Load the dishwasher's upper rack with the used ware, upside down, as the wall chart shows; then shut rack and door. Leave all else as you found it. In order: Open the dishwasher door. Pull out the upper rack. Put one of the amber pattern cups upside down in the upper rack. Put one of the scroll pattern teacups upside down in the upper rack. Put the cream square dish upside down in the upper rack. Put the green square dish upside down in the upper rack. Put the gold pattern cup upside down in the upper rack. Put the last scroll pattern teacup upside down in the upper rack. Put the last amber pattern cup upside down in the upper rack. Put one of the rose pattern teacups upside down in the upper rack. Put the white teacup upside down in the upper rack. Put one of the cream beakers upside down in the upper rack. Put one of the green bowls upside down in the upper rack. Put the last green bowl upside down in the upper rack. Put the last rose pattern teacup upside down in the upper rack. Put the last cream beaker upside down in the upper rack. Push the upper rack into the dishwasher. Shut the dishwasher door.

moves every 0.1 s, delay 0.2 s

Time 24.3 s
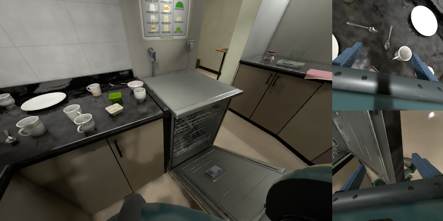C537 R614662282475592529546538420100e629536262 L360547305444572541545485588110e363539221 E486537

R480477550518501505500
R480477552518502505494
R480478553518502506500
R479480553518502506494
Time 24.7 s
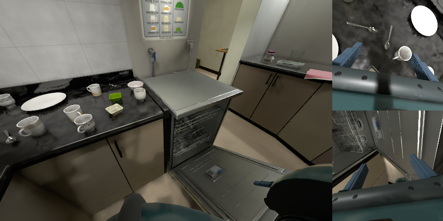C537 R607653301469581550541558430089e629534260 L360547305444572541545485588110e363540220 E486537

R480481553516502505500
R480482552515502505494
R480483552515503505500
R479484552514503505494
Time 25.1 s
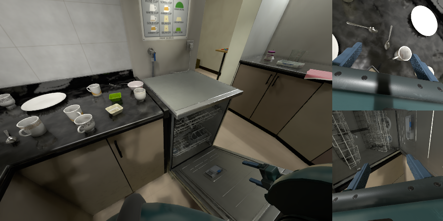C537 R599644323466564569534577446077e628539263 L360547305444572541545485588110e363540220 E486537

R479485552513502505500
R480486552512502505494
R480487552512503505500
R480488552511504504494
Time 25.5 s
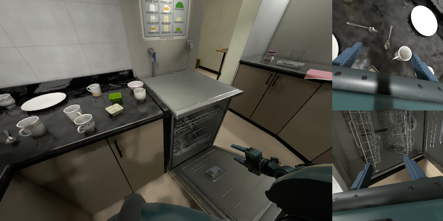C537 R590638346464546581526589461065e627548269 L360547305444572541545485588110e363540220 E486537

R480489552510504504500
R480491551509503504494e484523527
R480493552507503503500
R481495552504503501500
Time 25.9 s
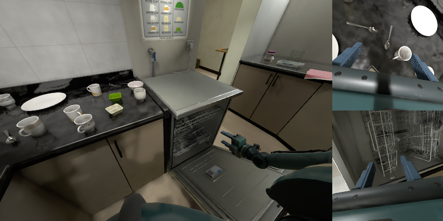C537 R581632368466530589518595475053e621558279 L360547305444572541545485588110e363540220 E486537

R481499551499502500500
R481501551496502500500
R482505548494501499500
R484508543494501499500
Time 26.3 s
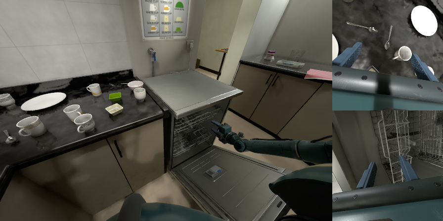C537 R573630391468526591516596478052e612566291 L360547305444572541545485588110e363539221 E486537

R488508534495501499500
R492508524496501499500
R497505513
hold
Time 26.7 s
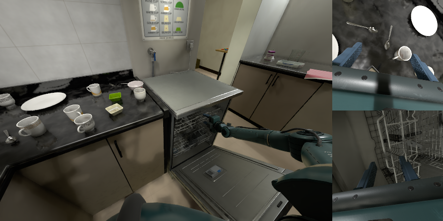C537 R567633407470533589517594471052e601571301 L360547305444572541545485588110e363539221 E486537

R501501500
hold
hold
hold
